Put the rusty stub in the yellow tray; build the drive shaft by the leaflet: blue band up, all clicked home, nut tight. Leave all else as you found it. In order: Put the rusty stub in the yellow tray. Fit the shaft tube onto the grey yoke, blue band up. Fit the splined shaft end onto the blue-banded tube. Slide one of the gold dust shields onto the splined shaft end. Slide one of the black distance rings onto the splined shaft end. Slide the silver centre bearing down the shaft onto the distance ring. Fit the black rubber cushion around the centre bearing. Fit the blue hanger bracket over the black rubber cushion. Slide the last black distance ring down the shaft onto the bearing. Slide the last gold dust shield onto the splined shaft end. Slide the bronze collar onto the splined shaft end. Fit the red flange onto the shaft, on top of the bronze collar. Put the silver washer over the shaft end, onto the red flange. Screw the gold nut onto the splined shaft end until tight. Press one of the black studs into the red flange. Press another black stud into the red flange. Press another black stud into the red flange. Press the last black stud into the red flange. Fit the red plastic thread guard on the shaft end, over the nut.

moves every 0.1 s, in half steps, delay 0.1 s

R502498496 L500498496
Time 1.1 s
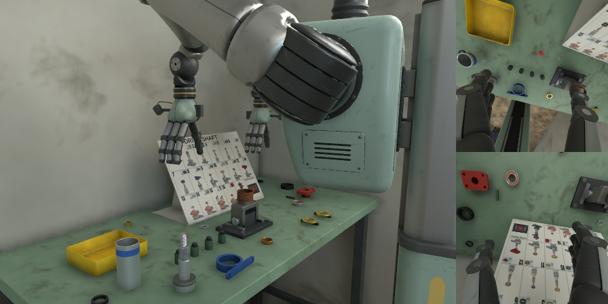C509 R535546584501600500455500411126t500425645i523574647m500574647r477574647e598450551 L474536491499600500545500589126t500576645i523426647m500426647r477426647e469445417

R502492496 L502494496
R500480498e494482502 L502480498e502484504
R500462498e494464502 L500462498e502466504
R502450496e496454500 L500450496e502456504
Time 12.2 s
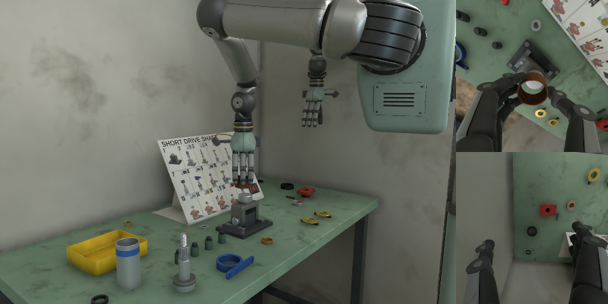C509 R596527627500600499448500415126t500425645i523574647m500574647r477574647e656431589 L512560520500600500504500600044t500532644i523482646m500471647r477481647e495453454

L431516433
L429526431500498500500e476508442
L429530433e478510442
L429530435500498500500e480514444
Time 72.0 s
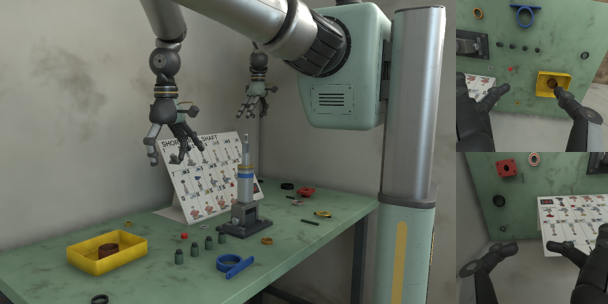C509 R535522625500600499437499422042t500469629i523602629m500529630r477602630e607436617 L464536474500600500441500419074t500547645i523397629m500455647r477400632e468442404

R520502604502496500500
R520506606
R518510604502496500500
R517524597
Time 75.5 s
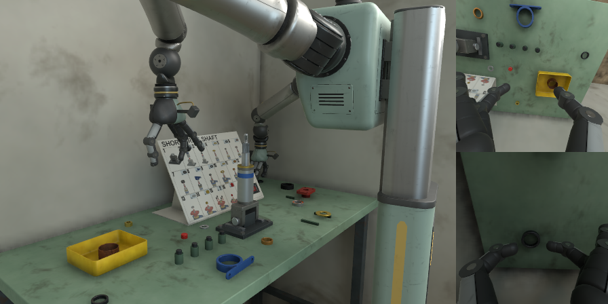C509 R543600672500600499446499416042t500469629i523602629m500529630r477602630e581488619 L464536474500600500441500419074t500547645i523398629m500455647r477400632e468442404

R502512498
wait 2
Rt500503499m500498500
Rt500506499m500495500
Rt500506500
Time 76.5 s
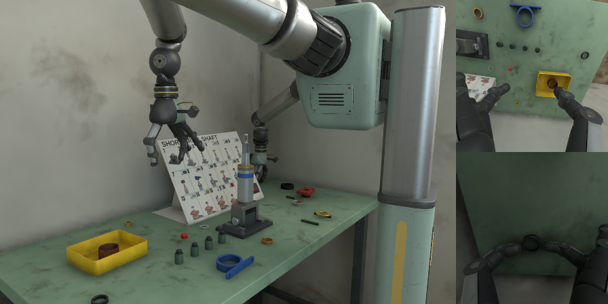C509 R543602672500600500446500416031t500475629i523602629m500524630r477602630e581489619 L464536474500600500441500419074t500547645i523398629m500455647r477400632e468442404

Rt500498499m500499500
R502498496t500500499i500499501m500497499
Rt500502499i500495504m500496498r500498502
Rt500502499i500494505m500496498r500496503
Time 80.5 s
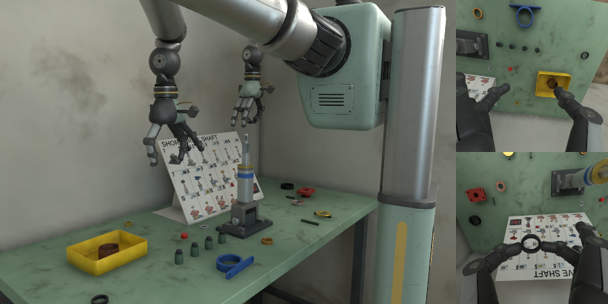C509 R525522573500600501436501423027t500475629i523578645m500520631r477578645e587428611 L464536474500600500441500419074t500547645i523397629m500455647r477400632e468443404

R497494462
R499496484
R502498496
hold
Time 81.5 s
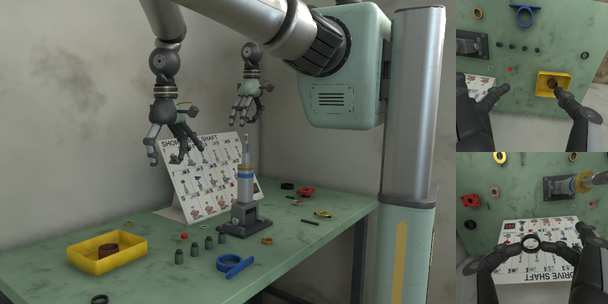C509 R524521566500600500435500424027t500475629i523578645m500520631r477578645e581426608 L464536474500600500441500419074t500547645i523397629m500455647r477400632e468442404

hold
hold
B498503500
B494513500
B488527501
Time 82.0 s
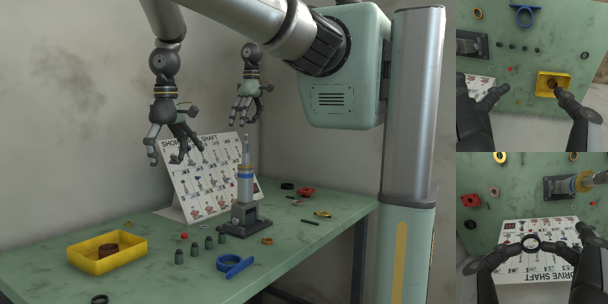C509 R524522566500600500435499424027t500475629i523578645m500520631r477578645e581426608 L464536474500600500441500419074t500547645i523397629m500455647r477400632e468442403

B483539502
B479547502
B476552502
B476552502
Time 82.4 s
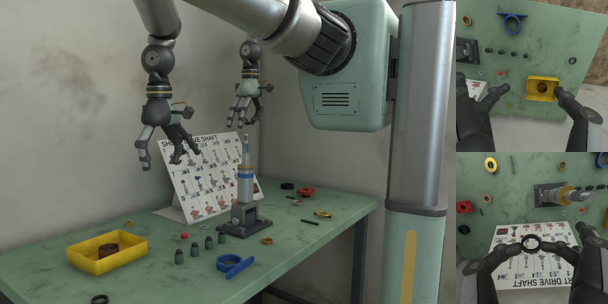C509 R521522549500600500435499424027t500475629i523578645m500520631r477578645e578426591 L461536457500600500441500419074t500547645i523397629m500455647r477400632e467443386

B479546501
R503502508500500500500 B483538501
B488526501
B495511501
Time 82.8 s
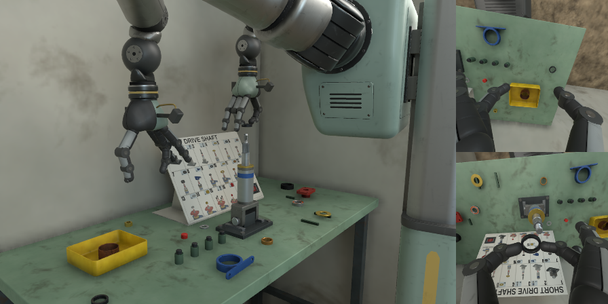C509 R518521525500600500436500423027t500475629i523578645m500520631r477578645e575426568 L458536433500600501441501419074t500547645i523397629m500455647r477400632e464442364

R505500508
hold
hold
hold
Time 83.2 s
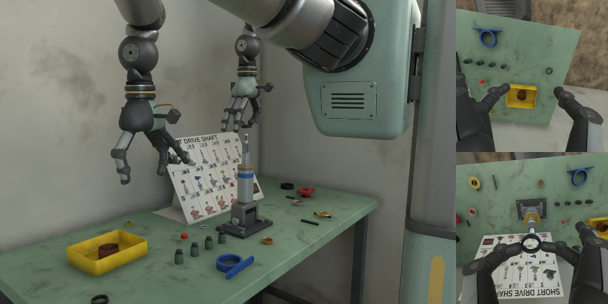C509 R518522524500600500436500423027t500475629i523578645m500520631r477578645e575426566 L458536431500600500441500419074t500547645i523397629m500455647r477400632e463442361

hold
hold
hold
hold
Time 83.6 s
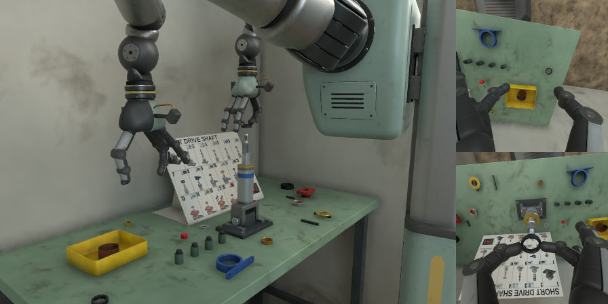C509 R517521522500600500436500423027t500475629i523578645m500520631r477578645e574426565 L458536430500600500442500419074t500547645i523397629m500455647r477400632e464442360

hold
R502518500498500502500
R502538498496500502500
R502560498
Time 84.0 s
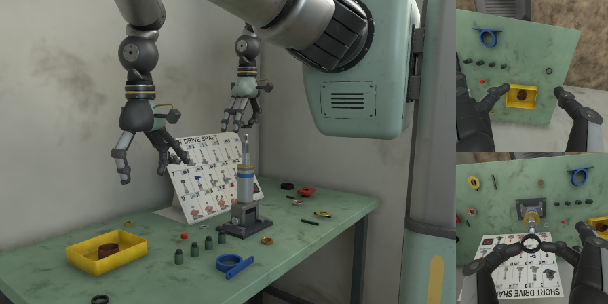C509 R517523523499600500436499423027t500475629i523578645m500520631r477578645e574427566 L458536430500600500442500419074t500547645i523397629m500455647r477400632e464442360

R500570500
R502562500
R502544500e482520503
R504522500
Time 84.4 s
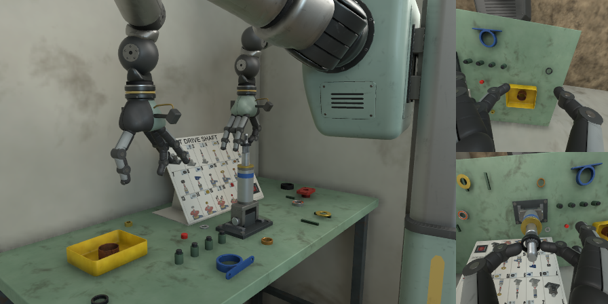C509 R517537523500600498436498423027t500475629i523578645m500520631r477578645e569435568 L458536430500600500442500419074t500547645i523397629m500455647r477400632e464442360

R504504500
hold
hold
R502504498
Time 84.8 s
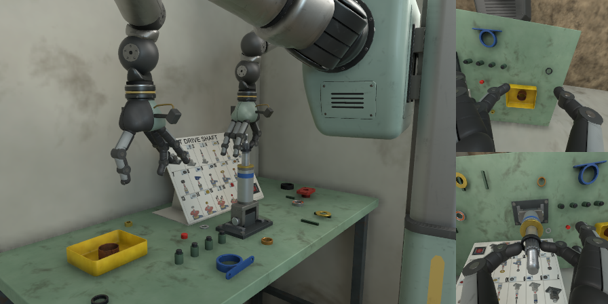C509 R518540523499600498436498423027t500476629i523578645m500520631r477578645e568436568 L458536430500600500441500419074t500547645i523397629m500455647r477400632e464442360

R502508498
R502508498
R502504498
R502504498
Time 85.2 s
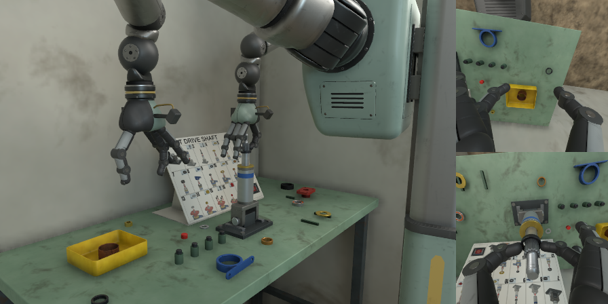C509 R517541523499600498436498423027t500475629i523578645m500520631r477578645e568437569 L458536430500600500442500419074t500547645i523397629m500455647r477400632e464442360

R502504500
R502508500
R502512500
R502520500
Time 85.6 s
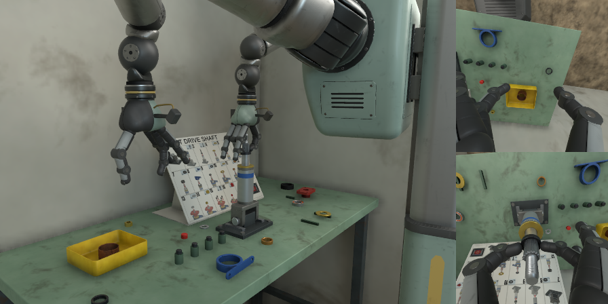C509 R517542522499600498436498423027t500475629i523578645m500520631r477578645e567438569 L458536430500600500441500419074t500547645i523397629m500455647r477400632e464442360

R502524500
R502524500
R502516500
R504508500
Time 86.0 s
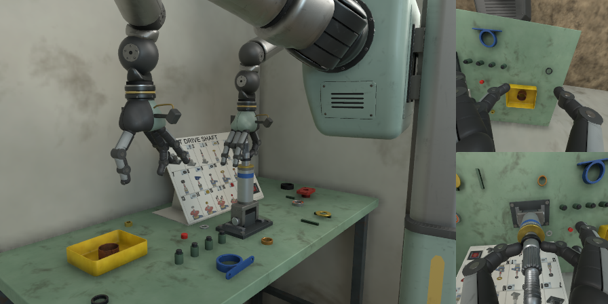C509 R517547522499600498436498423027t500475629i523578645m500520631r477578645e565441569 L458536430500600500442500419074t500547645i523397629m500455647r477400632e464442360

R504502500
hold
hold
Rt500505498
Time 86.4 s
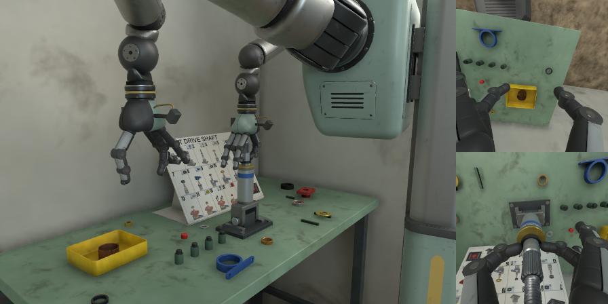C509 R517549522499600498436498423027t500476629i523578645m500520631r477578645e565441569 L458536430500600500442500419074t500547645i523397629m500455647r477400632e464442360

Rt500500505i500504498m500497503r500504498
Rt500483516i500511494m500516515r500512493
Rt500461518i500518489m500540518r500519488
Rt500455512i500516490m500550512r500519488
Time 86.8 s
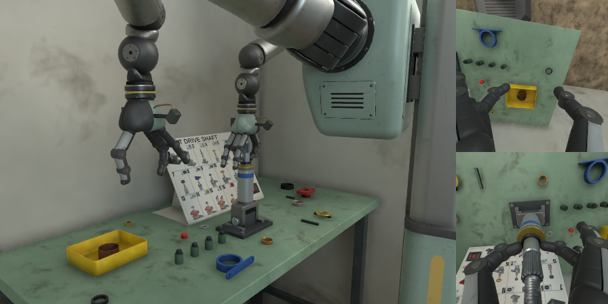C509 R518549523499600498436498423039t500469638i523584642m500526640r477584642e565441569 L458536430500600500442500419074t500547645i523397629m500455647r477400632e464442360

Ri500513491m500536502r500515489
hold
Rt500489498i500505496m500509498
Rt500494498i500504497
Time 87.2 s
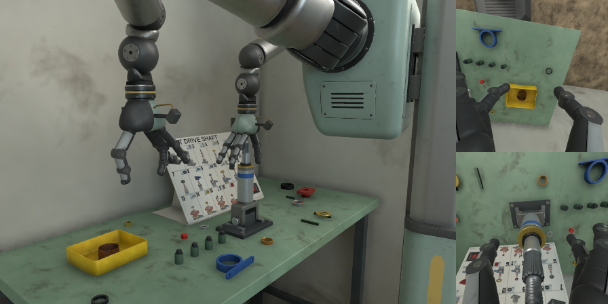C509 R518549523499600498436498423120t500431647i523598632m500568648r477601631e565441569 L458536430500600500442500419074t500547645i523397629m500455647r477400632e464442360

Rt500495498
R502494500t500501499m500497500
R502482500t500505499m500492500
R502464500t500508500m500490500
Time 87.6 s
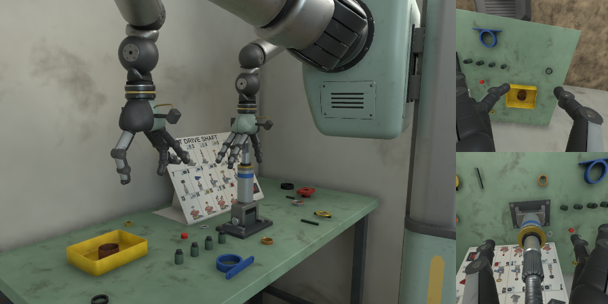C509 R518548523499600498436498423126t500426645i523602629m500572647r477602629e566441569 L458536430500600500442500419074t500547645i523397629m500455647r477400632e464442360

R502436498t500510500m500489500e519460489
R502412498t500510500m500490500
R502398498t500509500m500490500
R508398503t500507499m500490499
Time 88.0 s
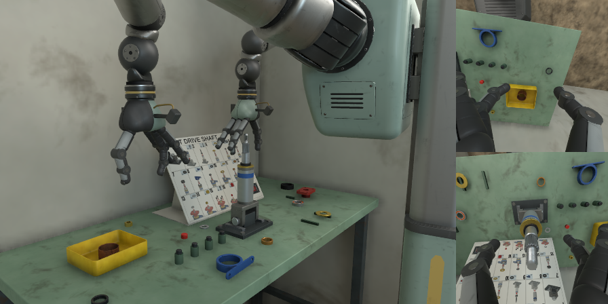C509 R517535523499600498436498423106t500436645i523602629m500560647r477602629e570433568 L458536430500600500441500419074t500547645i523397629m500455647r477400632e464442360

R513408511500504498500t500506499m500490499e543456489
R524424524500508498500t500506500m500489500
R543444545500508498500t500507500m500489500e572474501
R558468562500508500500t500508500m500488500e588488508
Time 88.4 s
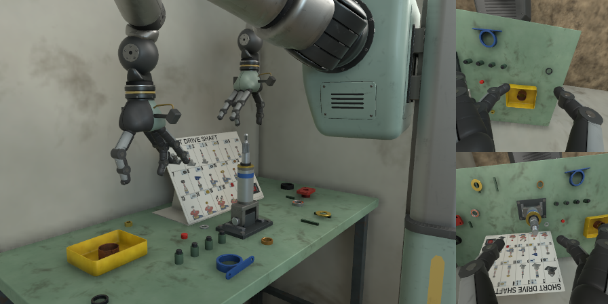C509 R520516525499600498434498425087t500443645i523602629m500549646r477602629e581425566 L458536430500600500442500419074t500547645i523397629m500455647r477400632e464442360

R567492573500510500500t500509500m500495500e589514521
R571518575502510498500t500509500m500495500e580538530
R567540575502510498500t500509500m500497500e570552529
R561558569502510498500t500509500e562560527
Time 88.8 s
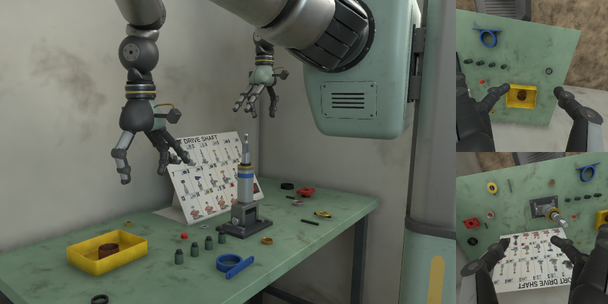C509 R535515542499600498428498430068t500453645i523602629m500539647r477602629e605431572 L458536430500600500442500419074t500547645i523397629m500455647r477400632e464442360

R554570558502510498500t500504500m500499500e552564526
R548578552502510498500t500501500i500499501m500493500r500499501e544566523
R545584547502510500500t500501500i500501500m500499500r500501500e539568517
R543586545502510500500t500504500e537568513
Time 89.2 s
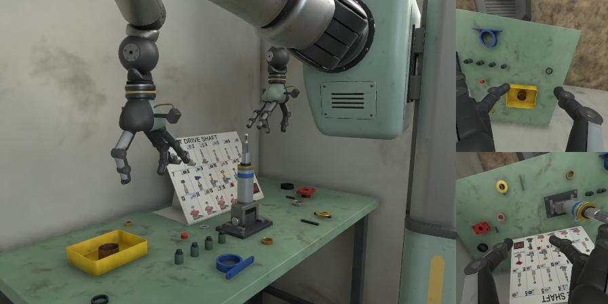C509 R545528553500600498424499435060t500458645i523602629m500536647r477602629e614442576 L458536430500600500442500419074t500547645i523397629m500455647r477400632e464442360

R543588543502510500500i500499501m500497499r500499501
R543588543502510500500t500500499i500499500m500501500r500499501
R541588543502510500500t500502500e538568501
R541590543502510500500i500502498r500502498e534568496
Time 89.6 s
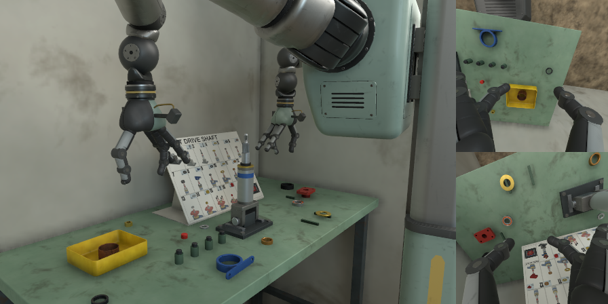C509 R554548563500600499419499441055t500461645i523601631m500533646r477601631e623457578 L458536431500600500442500419074t500547645i523397629m500455647r477400632e464442360

R541586543502508500500t500502500i500502498r500501499e531554494
R541586543502508500500m500501500e529546492 Le500498504
R543586543502510500500r500502498e525534492
R543584543502510500500r500502498e517528493 Le498500502
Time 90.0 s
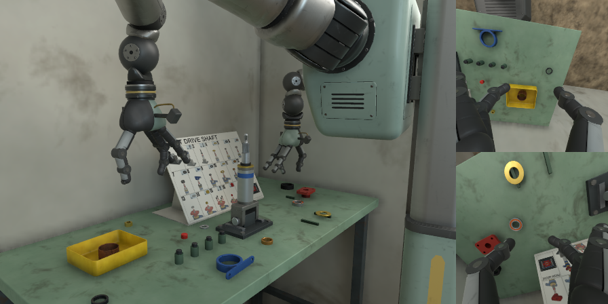C509 R563568573500600499416499447056t500462645i523599633m500535647r477601631e631469577 L458536431500600500442500419074t500547645i523397629m500455647r477400632e464442360

R537578539502508500500i500503498e508520497
R534570533502508500500
R522548524502506502500i500504496
R513522511
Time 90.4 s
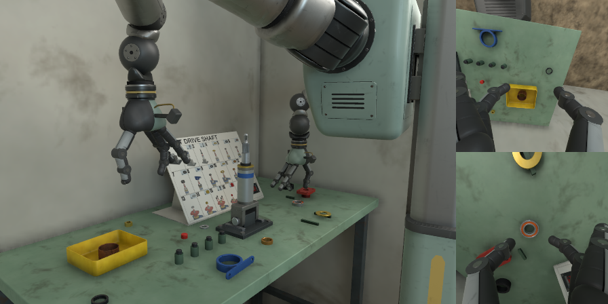C509 R571585581501600499412500452056t500462645i523600632m500536646r477601631e633474576 L458536431500600500442500419074t500547645i523397629m500455647r477400632e464443360

R508508503502502500500
hold
hold
hold
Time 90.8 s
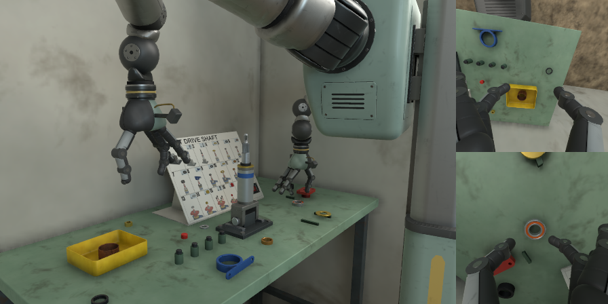C509 R573588583500600500411500454056t500462645i523602629m500536646r477601631e633475576 L458536431500600500442500419074t500547645i523397629m500455647r477400632e464442360

hold
R500498496
R498496496
R498496496
hold
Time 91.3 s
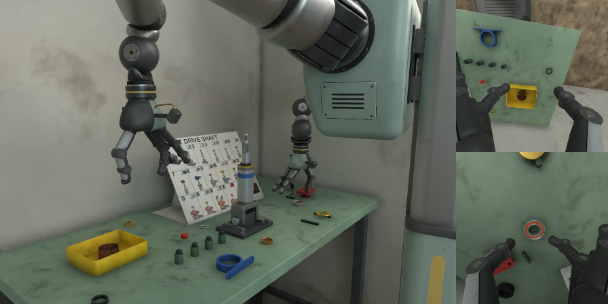C509 R572588583500600500411500454056t500462645i523602629m500536646r477601631e633475576 L458536431500600500442500419074t500547645i523397629m500455647r477400632e464442360

hold
R500512496
R498526496
R496536496
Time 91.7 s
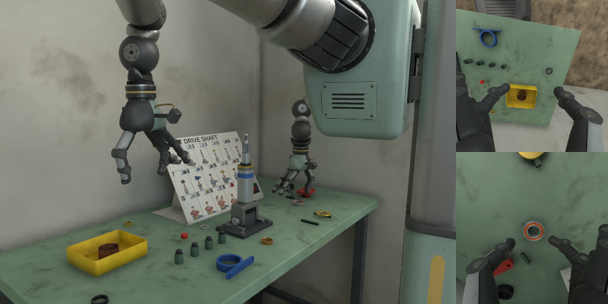C509 R572591583500600500411500454056t500462645i523602629m500536646r477601631e631475576 L458536430500600500442500419074t500547645i523397629m500455647r477400632e464442360

R496540494e475514506
R498534494e482516505
R500522496
R500508500
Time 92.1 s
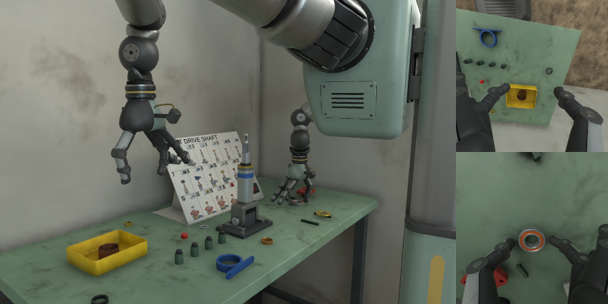C509 R571599582500600500411500454056t500462645i523602629m500536646r477601631e627477578 L458536431500600500441500419074t500547645i523397629m500455647r477400632e464442360

R502502498
R502502498500500500500t500503500m500497500r500502498
Rt500505500m500495501
hold
Rt500505500
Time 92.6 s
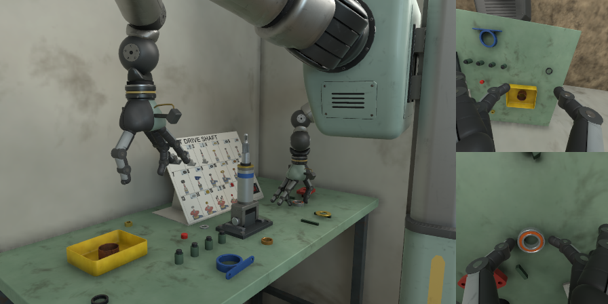C509 R571599582500600500411500454053t500464645i523602629m500535646r477601631e627477578 L458536430500600500442500419074t500547645i523397629m500455647r477400632e464442360

Rt500505500m500495500
Rt500505500m500495500
Rt500505500
Rt500505500m500495500
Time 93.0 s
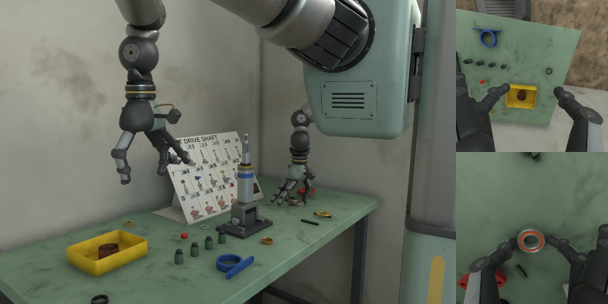C509 R571599582500600500411500454048t500467645i523602629m500532647r477600631e627477577 L458536430500600500442500419074t500547645i523397629m500455647r477400632e464442360

R502502498t500505500m500495500
Rt500505500m500495500
Rt500501500m500498500
Rt500508498i500498502m500489497r500501499
Rt500514496i500495504m500479494r500498502
Rt500518494i500494505m500473491r500494505
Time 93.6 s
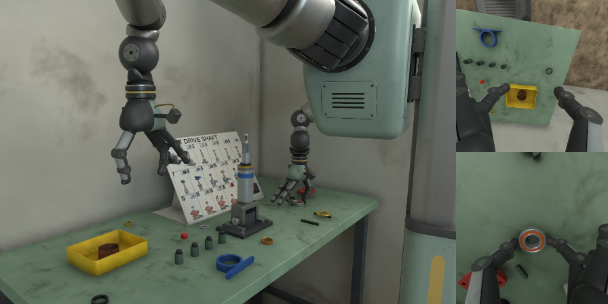C509 R571599582500600500411500454041t500470645i523602630m500529646r477600632e627477578 L458536430500600500442500419074t500547645i523397629m500455647r477400632e464442360

Ri500494505r500493506
Rt500518495i500494505r500493505
Ri500493505m500474492r500494504
Ri500493505r500495503
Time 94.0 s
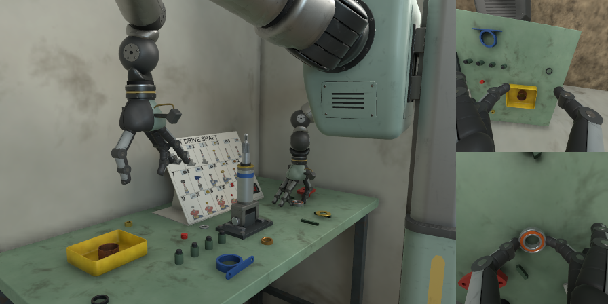C509 R571599582500600500411500454039t500471645i523594636m500528646r477591638e627477578 L458536430500600500441500419074t500547645i523397629m500455647r477400632e464442360

Ri500493504r500494504
R500494496i500493504r500494504
R500484496i500493504r500494503
R496462494500498500500i500493504r500498501
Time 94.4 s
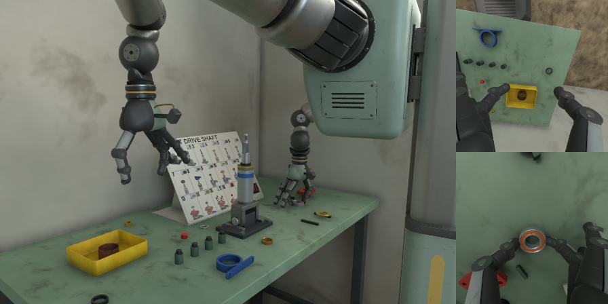C509 R571598582500600500411500454039t500472645i523586641m500529646r477586642e627477578 L458536431500600500442500419074t500547645i523397629m500455647r477400632e464442360

R489436485500494500500i500493504r500499500
R480418474500492500500i500494503r500497501
R473412464500492500500
R465408459500492500500
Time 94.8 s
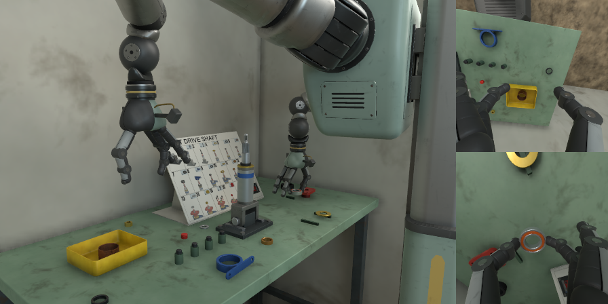C509 R567582577500600500414500449039t500472645i523579645m500529646r477581644e632474576 L458536430500600500442500419074t500547645i523397629m500455647r477400632e464442360

R463408457500490500500r500496502
R461408455500490498500
R461410455498490498500
R463414457498492500500e461474513 Le500500504
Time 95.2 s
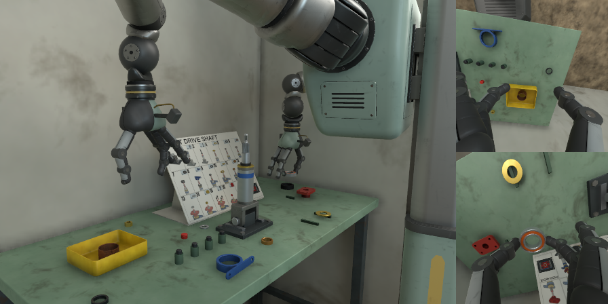C509 R560564569500600501417500444039t500472645i523578645m500529646r477578645e629472577 L458536431500600500442500419074t500547645i523397629m500455647r477400632e464442360

R467424461500492500500e463462511
R470430466500492500500e457450507
R469426464498492500500e458438505
R467416459498492500500e452424498
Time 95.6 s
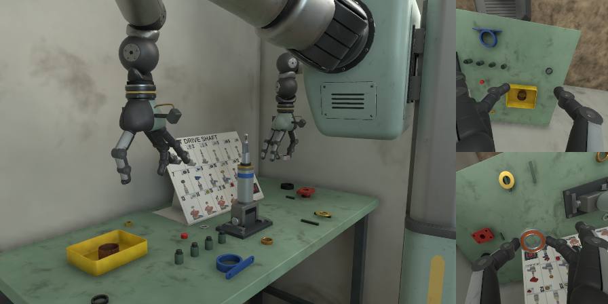C509 R552548561499600500421500439039t500472645i523578645m500529646r477577646e622464579 L458536431500600500442500419074t500547645i523397629m500455647r477400632e464442360

R463408455500492498500e448416496
R461408453500490500500e449410486
R458414449500490500500e449402478
R456418447498490500500e446408472
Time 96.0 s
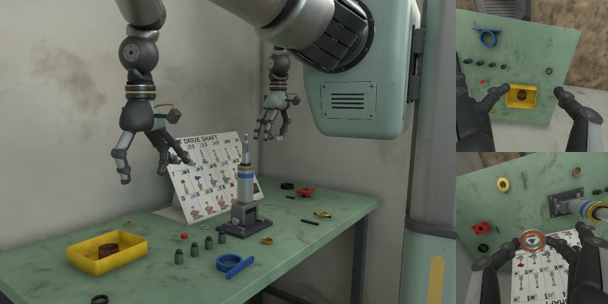C509 R544529552500600501425500434039t500472645i523578645m500529646r477577646e612447578 L458536431500600500442500419074t500547645i523397629m500455647r477400632e464442360

R450430440498490500500e440426472
R443442434498490500500e430430467
R437462429500490500500e421428458
R433480425500490500500e413442458
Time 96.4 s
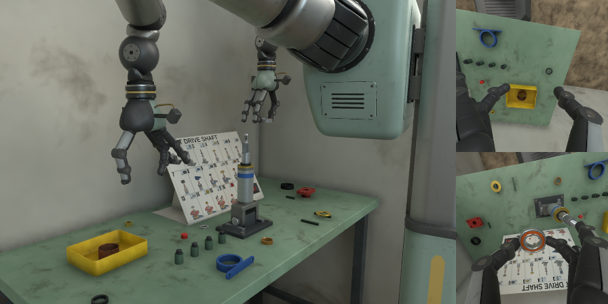C509 R532515539500600500430501428039t500472645i523578645m500529646r477577646e599429571 L458536430500600500441500419074t500547645i523397629m500455647r477400632e464442360

R435498425498492502500e410468465
R443512434498492502500e418488472
R461520455498494502500e437504485
R484522477498496502500e462518499
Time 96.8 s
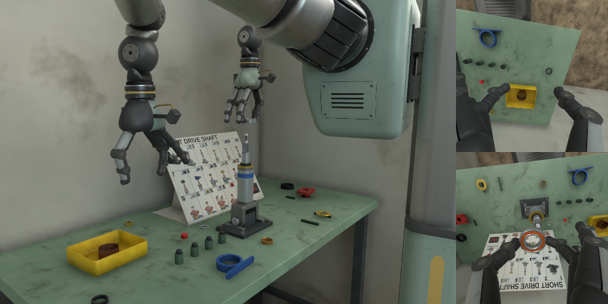C509 R519516524501600501435501424039t500472645i523578645m500529646r477577646e580420563 L458536430500600500442500419074t500547645i523397629m500455647r477400632e464442360

R496514494e483516507
R502504500
hold
hold
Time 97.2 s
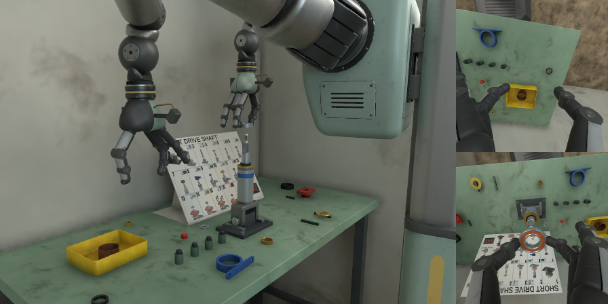C509 R517518523500600500436500423039t500472645i523578645m500529646r477577646e576422563 L458536430500600500441500419074t500547645i523397629m500455647r477400632e464442360

hold
hold
R504500502
hold
hold
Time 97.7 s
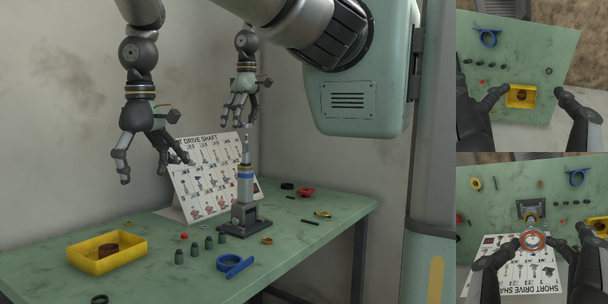C509 R517519523500600500436500423039t500472645i523578645m500529646r477577646e576422563 L458536430500600500442500419074t500547645i523397629m500455647r477400632e464442360

R504498500
hold
hold
R504516500
R504538502
